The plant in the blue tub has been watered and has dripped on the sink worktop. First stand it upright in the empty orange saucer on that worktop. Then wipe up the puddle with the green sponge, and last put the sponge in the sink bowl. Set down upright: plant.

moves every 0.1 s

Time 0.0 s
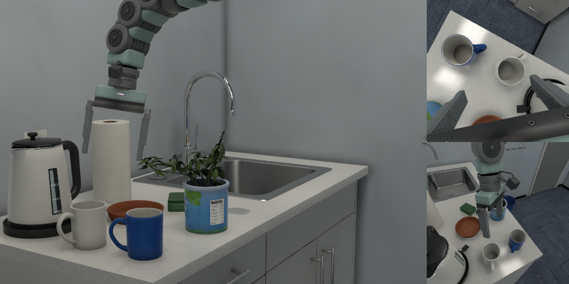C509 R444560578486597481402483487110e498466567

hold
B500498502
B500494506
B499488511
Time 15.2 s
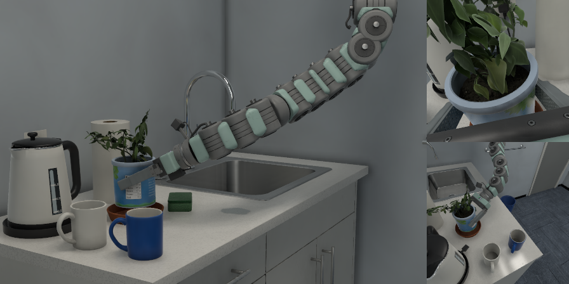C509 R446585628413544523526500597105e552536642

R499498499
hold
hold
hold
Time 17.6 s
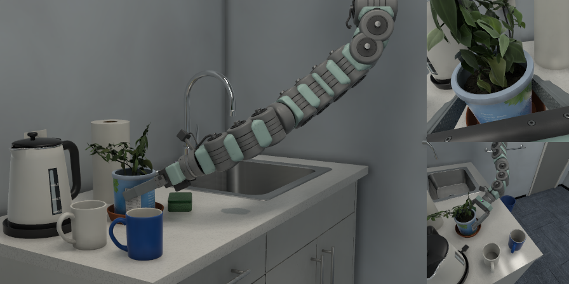C509 R451591626413543523526500597110e555539640

R526487493
R530484491
R535483491
R538480490500500500500
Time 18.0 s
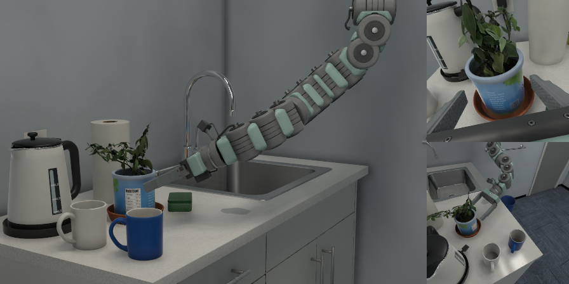C509 R465584622413544523525500597110e559539649

R538480498499499496500
R535481507499498493500
R526488519499497489500e498480536
R516494526498496486500
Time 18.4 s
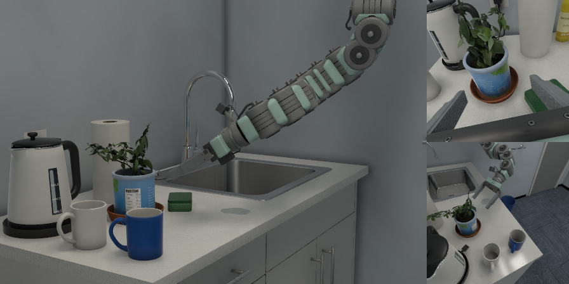C509 R479578627418555518521499598110e561534661

R509500532498495484500
R509505534498494483500
R509511534497494483500
R509515534497494484500e504495536
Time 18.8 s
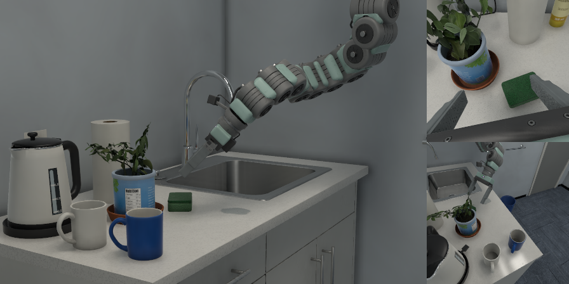C509 R483581640433574509512498599110e560526679

R509519533497495485500e504499531
R508519528497495486500e502498527
R505514520498496490500
R503508513499498494500
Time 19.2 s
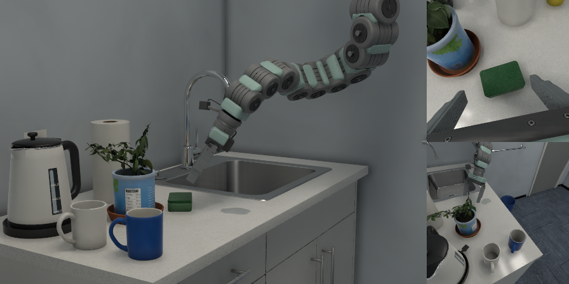C509 R487588651447585503505500600110e562526691

R502504507500499497500
hold
hold
R500500500
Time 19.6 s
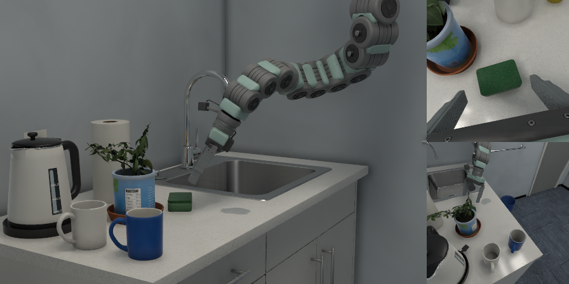C509 R487589652448586503505500600110e562525692

hold
hold
R500501501
hold
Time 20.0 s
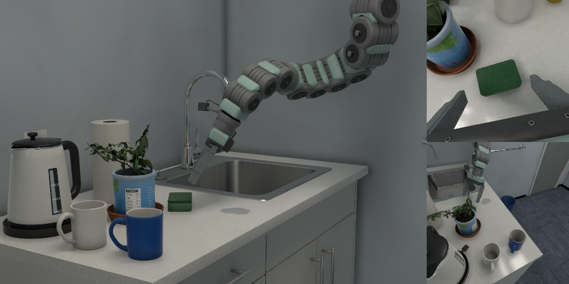C509 R487589652448586503505500600110e562525692

hold
hold
R498504500
R495509500
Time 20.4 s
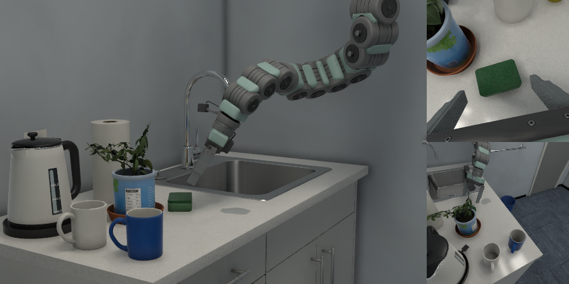C509 R486590653448586503505500600110e562525692

R491515500
R487519499
R486520499
R488520500500500500495
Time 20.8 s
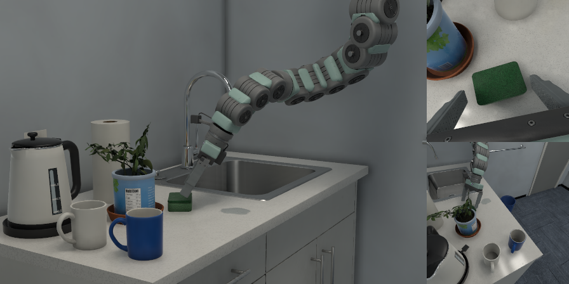C509 R481599652449586503505500600110e559529689

R489518500
R490516500500500500489
R493513501
R495509500
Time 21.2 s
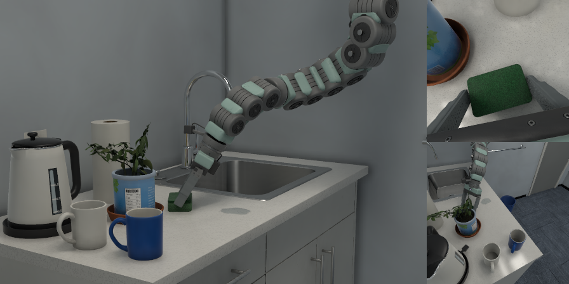C509 R477605653449586503505500600099e557532686

R497505499
hold
hold
R500500501500500500475
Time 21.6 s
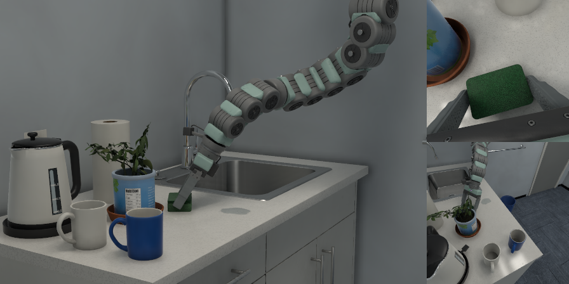C509 R477606652449586503505500600099e557533685

R500500501
hold
hold
hold
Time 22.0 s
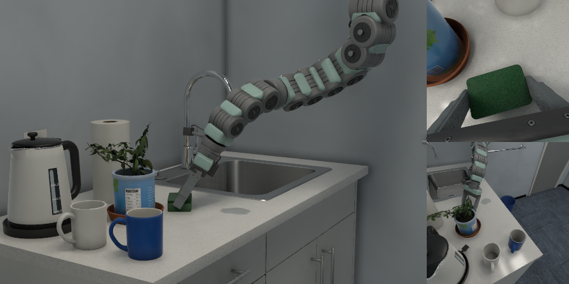C509 R477606653449586503505500600089e557533685

hold
hold
hold
R500500500
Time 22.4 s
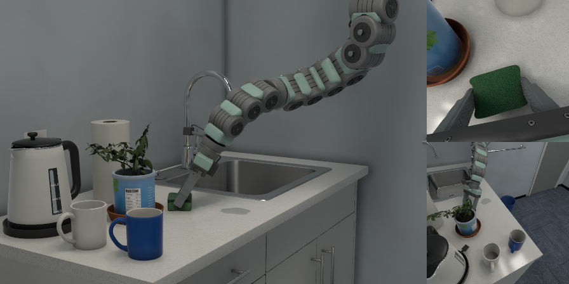C509 R477606653449586503505500600076e557533685

R500497500
R500492500
R500484500
R499479500
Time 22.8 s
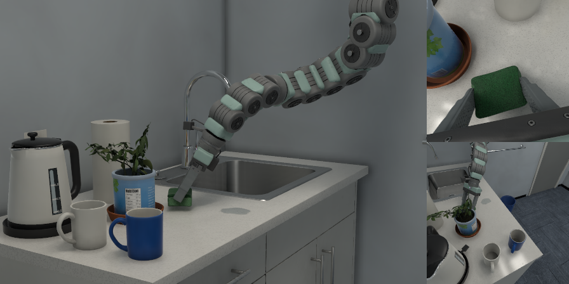C509 R477601653449586503505500600075e556531686

R500482499
R500489500
R500495501
hold
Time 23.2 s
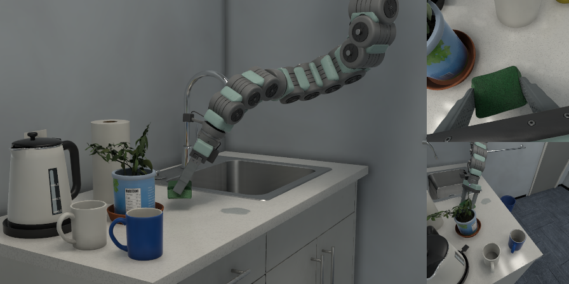C509 R477596653449586503505500600075e556528688

hold
R500500499
hold
hold
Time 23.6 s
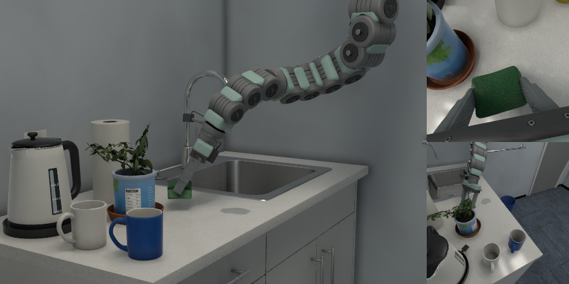C509 R477597653449586503505500600075e556528688

hold
R500499499
hold
hold
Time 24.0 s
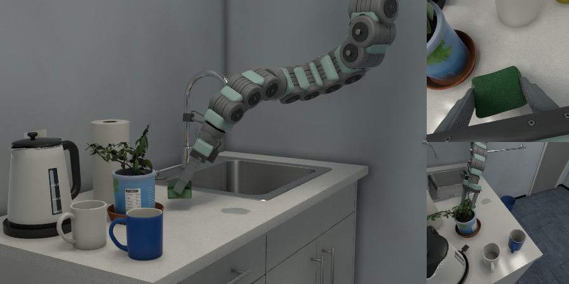C509 R477596652449586503505500600075e556528687

hold
R505500497500502500500
R513501494500503500500
R525502489500505500500
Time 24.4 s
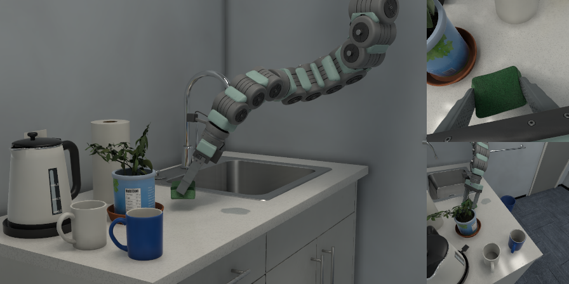C509 R481596651449586504508500600075e557528687

R535502486500508500500
R542504483500509500500
R542506481500509500500
R531514487500507499500e518516485
